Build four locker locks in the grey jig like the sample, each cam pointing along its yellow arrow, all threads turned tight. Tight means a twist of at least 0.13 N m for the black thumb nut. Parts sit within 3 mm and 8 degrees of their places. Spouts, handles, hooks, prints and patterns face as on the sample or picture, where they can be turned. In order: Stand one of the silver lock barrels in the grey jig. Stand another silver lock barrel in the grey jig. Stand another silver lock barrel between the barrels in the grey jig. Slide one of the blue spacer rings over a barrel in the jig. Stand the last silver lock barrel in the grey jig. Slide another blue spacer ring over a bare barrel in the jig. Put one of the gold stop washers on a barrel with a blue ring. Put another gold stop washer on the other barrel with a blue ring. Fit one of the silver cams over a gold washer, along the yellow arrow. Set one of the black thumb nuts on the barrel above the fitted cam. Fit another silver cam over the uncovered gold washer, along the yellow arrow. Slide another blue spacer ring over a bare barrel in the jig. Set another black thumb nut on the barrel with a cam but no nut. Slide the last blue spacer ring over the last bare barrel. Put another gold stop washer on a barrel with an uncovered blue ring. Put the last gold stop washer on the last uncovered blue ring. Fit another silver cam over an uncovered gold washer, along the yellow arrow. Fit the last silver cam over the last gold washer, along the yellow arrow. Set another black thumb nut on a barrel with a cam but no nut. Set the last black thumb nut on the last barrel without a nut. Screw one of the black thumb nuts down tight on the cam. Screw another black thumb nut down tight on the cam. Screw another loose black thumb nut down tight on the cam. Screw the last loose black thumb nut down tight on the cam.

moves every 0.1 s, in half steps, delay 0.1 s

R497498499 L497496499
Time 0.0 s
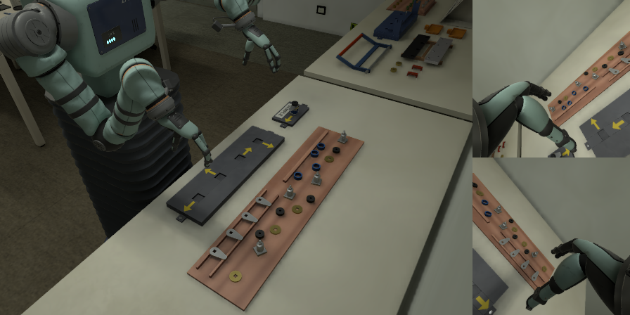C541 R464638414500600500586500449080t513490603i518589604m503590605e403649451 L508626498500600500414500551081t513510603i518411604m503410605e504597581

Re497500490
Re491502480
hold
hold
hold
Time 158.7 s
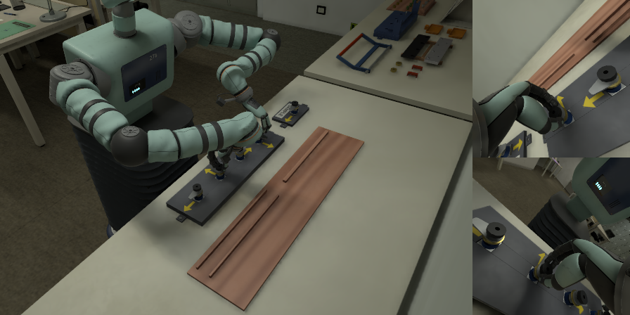C541 R476686456500600500434500575018t513525604i520556605m505556605e427629411 L506686499500600500416500554018t513475604i520445605m505444605e518641582

R496498498500604500500t501511497i499494499m500494498 L498498501500604500500t500493498i500504499m500505498
R495498499500608500500m500493498 L497498502500610500500t500489497i499506499m500506498
R495498499500610500500m500494498 L498496501500610500500
R497500499499610498500t502509498i499495499e434470467 L500496500498608501500i499505499
R497500499499606498500t502508498i499496499m500496499 L502496499498604501500t501490497m500506498e507496484
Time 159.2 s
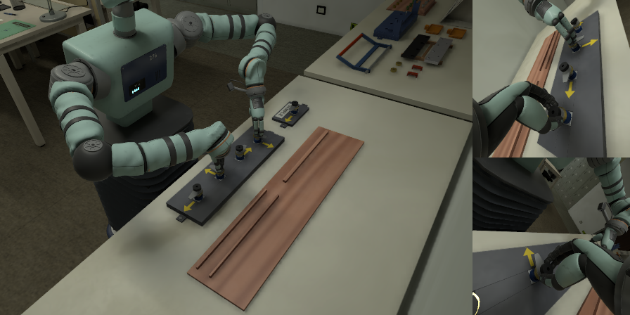C541 R476686456499600499526501596017t512526604i520556605m505555605e408626399 L506686500501600502499498600017t513475603i519446605m505445605e516631594

R496498500502598499500t502506498i500497499 L502496499498596501500
R495498503502592499500t501505498m500497499 L502496499498592501500t501489497
R495500503502592499500t501504499i500498499e489524497 L499496498500594500500
R498500504502594499500t501506499i499497499 L497496499500594500500
R498498504499600498500t502510498i499496499m500495499 L499496498500598500500t500490498
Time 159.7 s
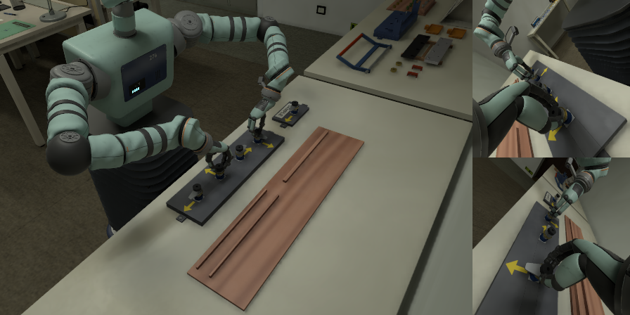C541 R475686456498600500592502538018t513525604i520556605m505555604e404625397 L506686500500600500579500561017t513475603i519446605m506445605e520636582

R498496504499606498500t502512497i499495499 L499496498500606500500t500491498m500505499
R500498504501610497500m500494498 L498496501502608499500t500492498
R500498504499608498500t501509497i499496499m500495498 L498498501501608497500t500493498i500503499m500504499
R499496503496590498500t501504499i500498499m500498499 L500498500501590497500t500497499i500501499m500502499
R499496503496568498500t500499500i500501500m500501500 L500496500501566497500t500501500i500499500m500500499
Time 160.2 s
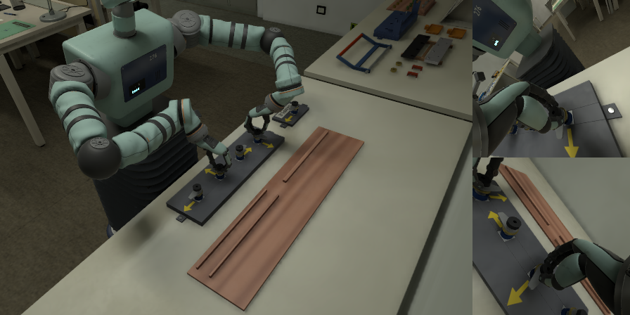C541 R476686456499600501583501444017t513525604i520556605m505555604e422627406 L507686499499600499595500468017t513475604i520446605m506445605e522635559

R499496503497540499500i500502500m500502500 L498496501501538497500m500499499
Rt500499500i500503500m500502500 L497496499502514499500t500501500i500498500m500498500
Rt501498500i500503500m500503500 Lt500502500i500498500m500497500
Rt501497500i500503500m500503500 L497498502t500503500i500496500m500496500
Ri500501500 Lm500497500
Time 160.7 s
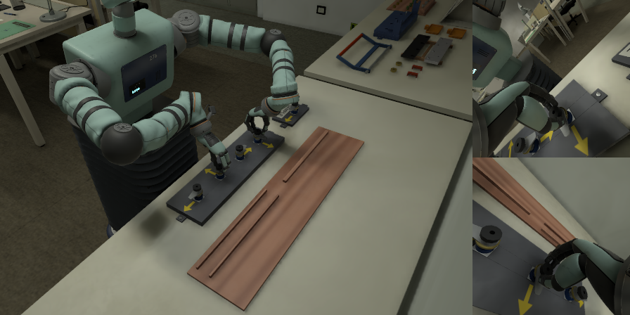C541 R476686457500600500567500426023t513523604i520559605m505558605e427625410 L507686499500600500584500446023t513478604i520443605m506442605e521634556

Rt500497500m500502500 Lt500503500
R498496501502482499500t500497500i500500501 L498496501499482498500i500498500
R498492501502458499500 L498492501499458498500t499502500
R497492502500430500500i500501500 L497492502500430500500
R496494500500406500500i500501500m500501501 L497492502500406500500
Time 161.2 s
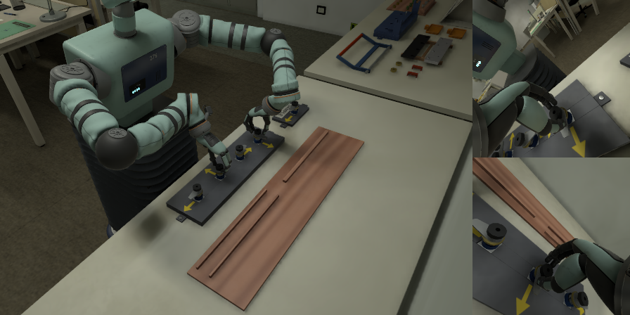C541 R476685457500600500582500442029t513519604i520560605m505560605e419629404 L507685499501600500594499467029t513481604i520439605m506440605e522635562

R496496500502394499500 L498494501500394500500
R496496500502392499500 L497496502500392500500
R497496499500394500500 L497498502498396501500
R499496498502398499500 L498498501498400501500
R501496497503402501500 L498498501498400501500
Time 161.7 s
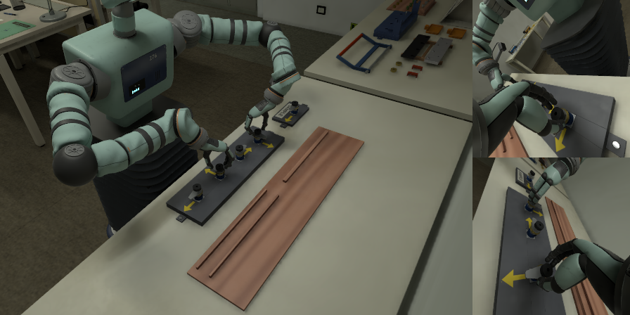C541 R475685457499600499593502537030t513518604i520561605m505561606e402626396 L506685500501600501580499560029t513481604i520439605m506440605e519635585

R501496497502402499500 L498496501497400499500
R502496499502400499500 L497498502499400498500
R500496500503396501500 L494498501500398500500
R498496501503392501500 L496498500498394501500
R499496503502390499500 L497496499497392499500
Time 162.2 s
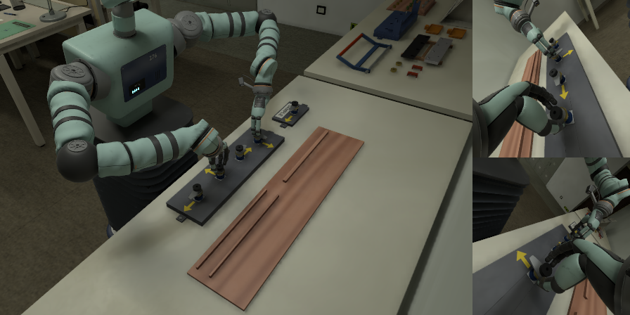C541 R476685456499600499523501597030t513518604i520561605m505561606e411629400 L506685500500600502495498600030t513481604i520439605m506440605e516631594

R501498502502390499500t500504500i500495500m500494500 L499496498497390499500t500496500i500504500m500504500
R501500502500392500500 L501498497499390498500
R498502501497402499500t500504500i500495500 L501500497499402498500i500504500m500504500
R498502501497422499500i499498500m500498499 L499500498501422497500t500499500i500499500m500501500
R498500501497460499500t500507498i499496499m500497498 L497500499501460497500t500495499i500502499m500502499
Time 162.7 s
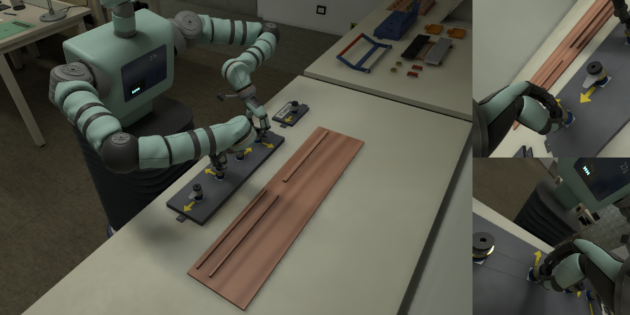C541 R476685456500600501432499573021t513522604i520557606m505556606e430630413 L506685499499600499415500552022t513478604i520443605m506443605e520640578

R497500499497510499500t501511497i499494498m500495498e499496498 L497500499502510499500t501490498i500504499m499504499
R495498499498554501500t501512497i499493498m500495498 L497498502502552499500t500501500i500500501m500499500
R495498499498586501500m500495498 L497498502502586499500t500499500i500500501m500502500
R497498499500604500500 L498498501502604499500t500494499i499502500m500504499
R497498499500608500500i499493498 L498498501500610500500t501489497i499505498m500506498
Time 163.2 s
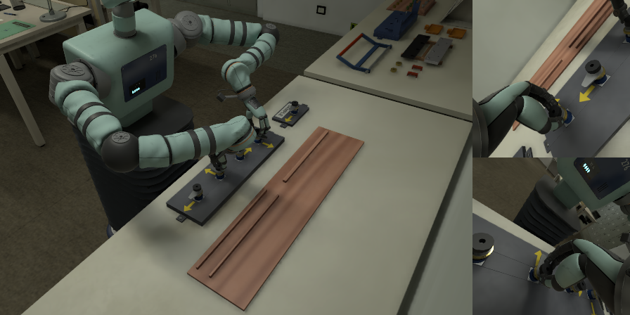C541 R476686456500600500463500593017t512525604i520556605m505554604e420631405 L506686500500600501439499579020t513476604i520443606m505444605e517636590

R495498499500610500500i499494499m500496499 L497498502500610500500
R495500499499610498500t502509498e431474466 L498498501498608501500t500489497i500506498m500507498
R496500500499608498500t502508498 L502496499498604501500
R496500500502600499500t503507499i500495499m500496499 L503496498498600501500
R494500501502596499500t503505499i500496499m500497499 L501496497498598501500i499505499
